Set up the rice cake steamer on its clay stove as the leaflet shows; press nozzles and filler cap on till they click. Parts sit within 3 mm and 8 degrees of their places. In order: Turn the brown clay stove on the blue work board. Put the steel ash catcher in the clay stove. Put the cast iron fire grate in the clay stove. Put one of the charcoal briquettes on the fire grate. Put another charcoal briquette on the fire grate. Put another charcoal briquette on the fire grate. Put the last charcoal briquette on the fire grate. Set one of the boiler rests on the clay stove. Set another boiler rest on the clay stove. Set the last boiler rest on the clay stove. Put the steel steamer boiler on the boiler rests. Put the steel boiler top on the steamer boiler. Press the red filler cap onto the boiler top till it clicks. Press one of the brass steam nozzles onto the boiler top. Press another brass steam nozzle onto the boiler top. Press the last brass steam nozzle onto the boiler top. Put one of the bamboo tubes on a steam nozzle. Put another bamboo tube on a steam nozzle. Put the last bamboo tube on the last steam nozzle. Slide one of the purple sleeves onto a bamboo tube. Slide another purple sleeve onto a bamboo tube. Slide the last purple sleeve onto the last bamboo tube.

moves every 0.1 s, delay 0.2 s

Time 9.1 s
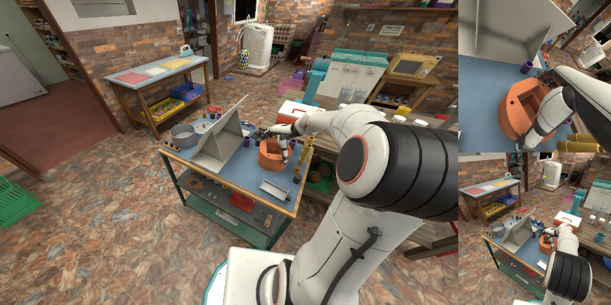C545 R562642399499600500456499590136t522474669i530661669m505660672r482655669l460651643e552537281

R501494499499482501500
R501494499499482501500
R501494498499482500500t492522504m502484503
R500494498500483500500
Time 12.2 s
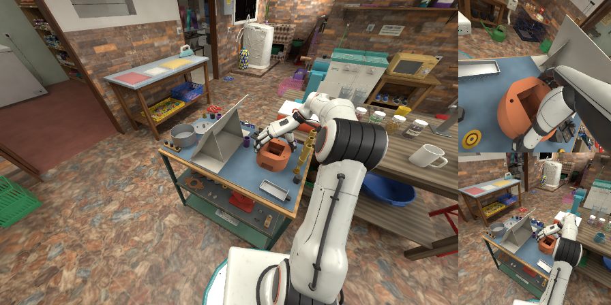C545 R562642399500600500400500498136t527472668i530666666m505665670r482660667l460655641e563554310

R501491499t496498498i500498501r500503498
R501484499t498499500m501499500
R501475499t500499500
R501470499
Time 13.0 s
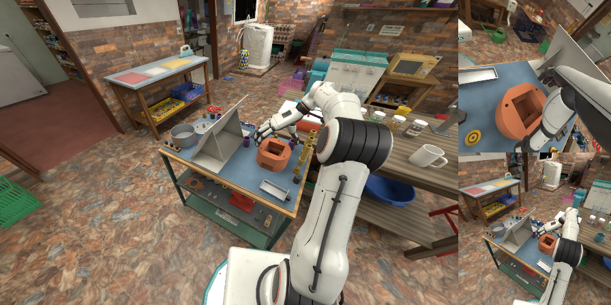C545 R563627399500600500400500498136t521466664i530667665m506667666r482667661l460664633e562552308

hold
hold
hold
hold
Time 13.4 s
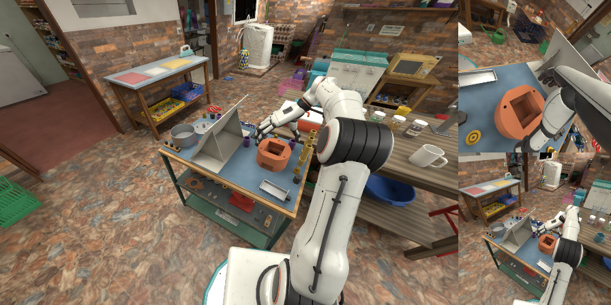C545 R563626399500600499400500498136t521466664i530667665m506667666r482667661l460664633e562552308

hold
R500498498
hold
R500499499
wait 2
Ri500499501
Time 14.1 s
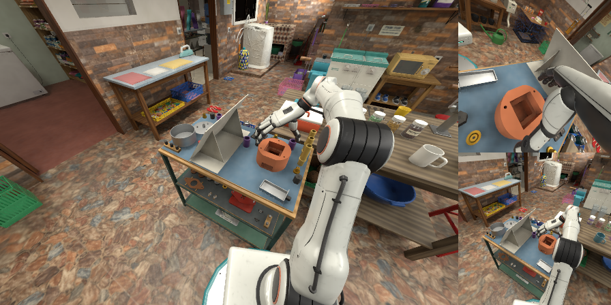C545 R563626399500600499400500498136t521466664i530666665m506667666r482667661l460664633e562552308

Rt500504503i501495505m500497502r500488503l500498502
Rt503509507i503489509m502492506r500441502l501474514
Rt500515510i504488509m503486510r502401468l507419510
Rt500515508m503486509r504414434l510399470
Rt502509504i501491504r502457440l507430437
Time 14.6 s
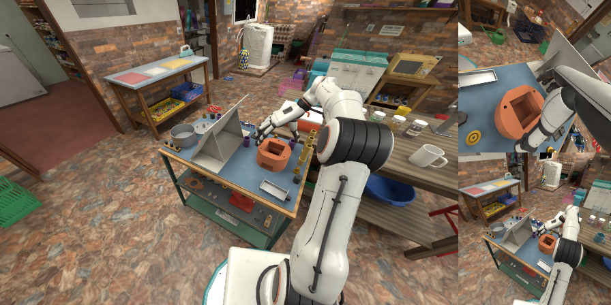C545 R563626399500600499400500498136t523475671i533657673m508659673r483598658l463624650e562552308

Rt500504501i500494502m500496502r501494470l503476450
Rr501500490l501500478
Rl501501494
Rt499499500l501501496
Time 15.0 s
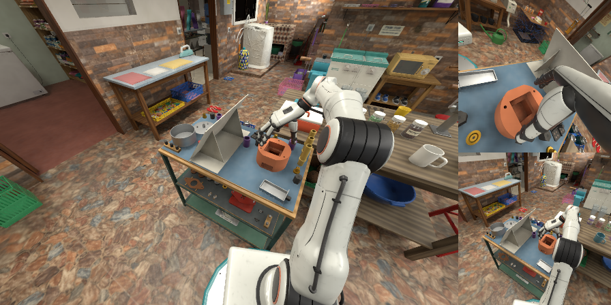C545 R563626399500600499400500498136t522485675i533645678m509650678r485558597l469554589e562552308

Rr500499498
Rt500503501i500503499m500499500r500500499
R500496498500501500500t500512502i500498500m500494500
R500492496t500512501i500492499m500488500
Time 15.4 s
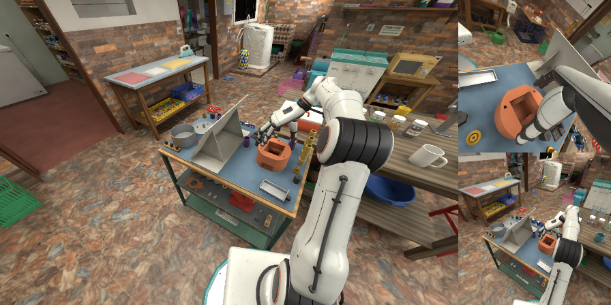C545 R563626399500600499400500498136t522486676i533643679m509649678r486557594l470555585e562552308

R500489495500501500500t500513500m500488500
R500489495t500510500i501496498m500488500
R500491492500502499500t499512500i501494499m500488500
R500492486500505499500t500513500i500489500m500488500
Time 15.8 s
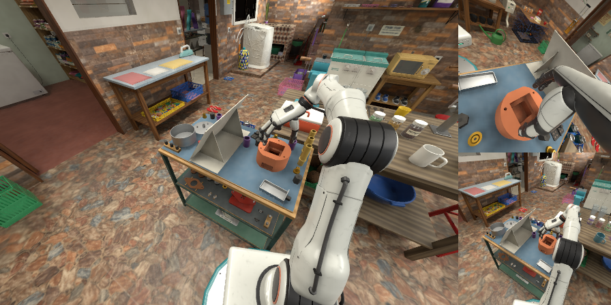C545 R563622397500600499400500499109t522503677i534634678m509633678r486557594l470555585e562550306

R500493481500506499500t500512500i500488500m500488500
R501494478500506499500t500510500i500488500m500488500
R501496477500506498500t500509500i500488500m500488500
R500498477500507498500t500509500i500488500m500488500
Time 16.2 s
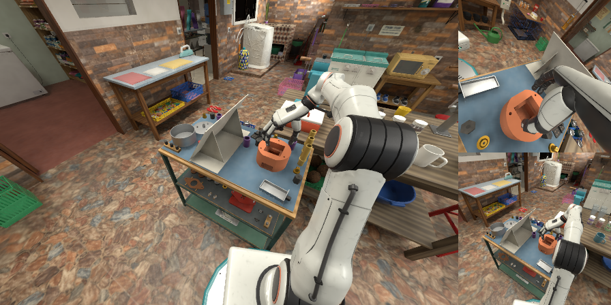C545 R563620390502600499400502507081t521517677i534620678m509618678r486557594l470555585e560544297

R500501477500507499500t500509500i500488500m500488500
R501502476500507499500t500509500i500488500m500489500
R501503476499507499500t500508500i500495500m500495500
R500503477499507499500t500502500i500495500m500497500
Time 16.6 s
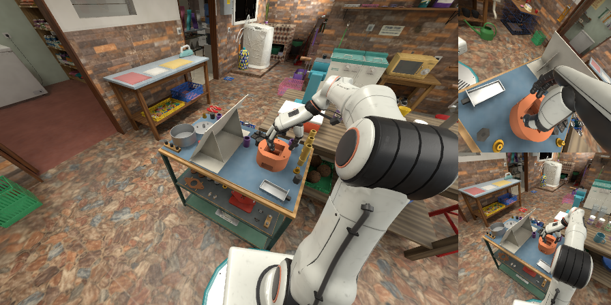C545 R563621381504600499402504518054t521528677i534604678m509603678r486557594l470555585e556539286

R501505477499507498500t500503500
R501505477500507498500t500502499m500497499r500500499l500500499
R500505477500506499500t500509498i500496499m500495498r500500496l500501497
R500506477499506499500t500501500i500501500m501500500r500499500l501500500
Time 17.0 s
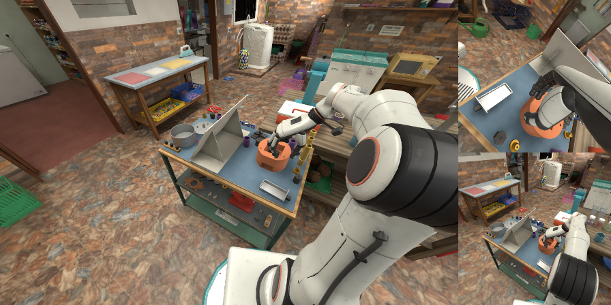C545 R564623371506600498404507529045t521533677i534599678m509599678r486557594l470555585e553535275

R501507478499507498500i500501500m500502501r500500501l501500501
R501507478499507498500
R501508478499506499500
R501508478500506499500
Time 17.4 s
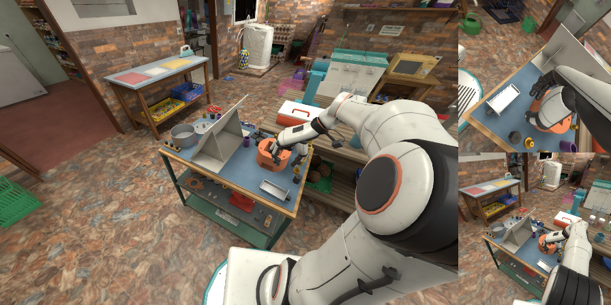C545 R564626361508600496408509538043t521534676i534599678m509599678r486557593l470556585e549533265

R501509479500506499500
R501509479499506499500
R501511480499506499500
R501511481499506498500
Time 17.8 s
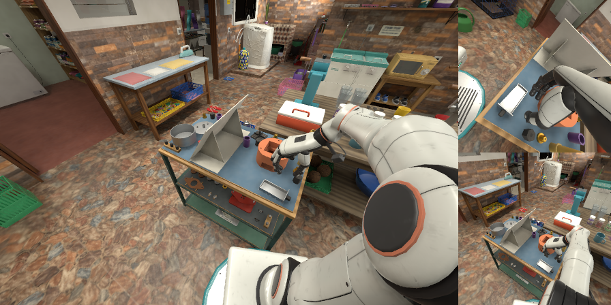C545 R565631352509599495412510547044t521534676i534599678m509599678r486557594l470556585e545532257

R501512482499505498500
R502514484499504499500
R502515486499504499500
R502514486499504499500
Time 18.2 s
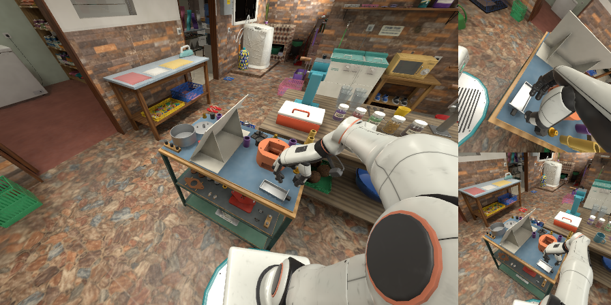C545 R565636344511599493417513554044t521534676i534599678m509599678r486557594l470556585e542532251

R501512489
R501510494500501500500
R501510496500501500500
R501509497
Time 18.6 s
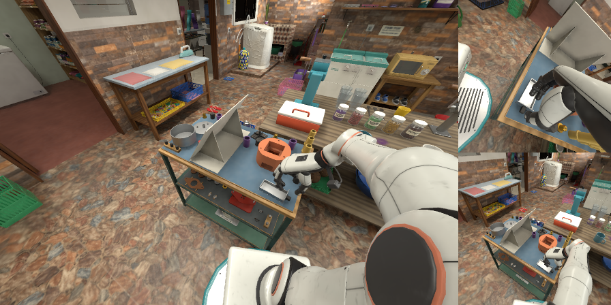C545 R566642340511599492419513557044t521534676i534599678m509599678r486557594l470556585e540533249

R501506498
hold
hold
R500501499
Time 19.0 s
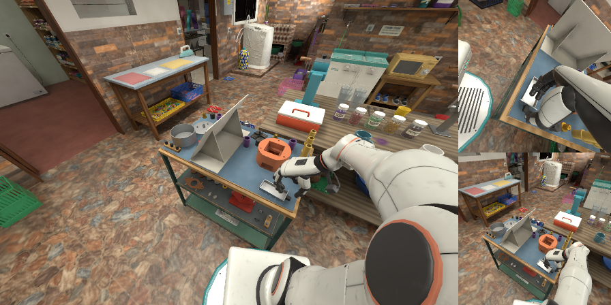C545 R566645339511599492419513557044t521534676i534599678m509599678r486557594l470556585e541533250

R502511499
R504522499500501499500
R504526498
R503523498500500500500
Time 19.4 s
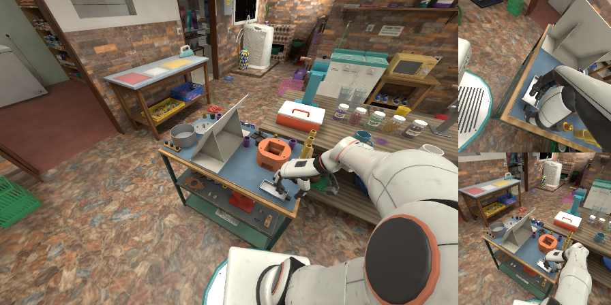C545 R567650339511599492420514558044t521534676i534599678m509599678r486557594l470556585e542532252

R502514498
hold
hold
hold
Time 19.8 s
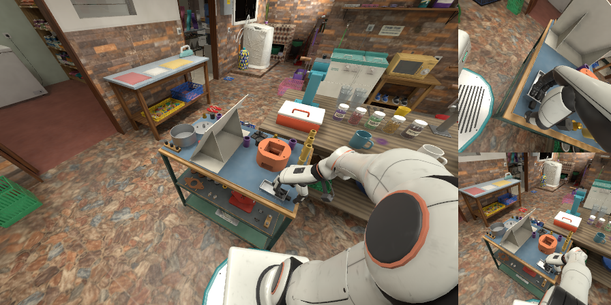C545 R568656338511599492420514558043t521534676i534599678m509599678r486557594l470556585e544532256

Rt500505500i500496500m500495500
hold
Ri500496500m500495500
Rt500504500i500496500m500495500
Rm500495500
